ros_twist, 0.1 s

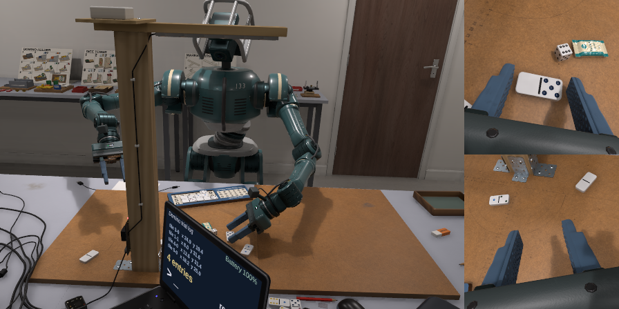R 545 -308 152, 69 33 -65, 43 -90 0, 44. L 611 57 21, 8 -79 -61, -99 -11 1, 58. Base. Camera 1583 71 646, -93 -2 -36, -3 100 3

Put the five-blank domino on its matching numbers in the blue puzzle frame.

right_twist: {linear: {x: 0.000, y: 0.000, z: 0.000}, angular: {x: 0.00, y: 0.00, z: 0.00}}
right_gripper: {position: 0.044}
left_twist: {linear: {x: 0.000, y: 0.002, z: -0.004}, angular: {x: 0.00, y: 0.00, z: 0.00}}
left_gripper: {position: 0.046}
cmd_vel: {linear: {x: 0.000, y: 0.000}, angular: {z: 0.00}}
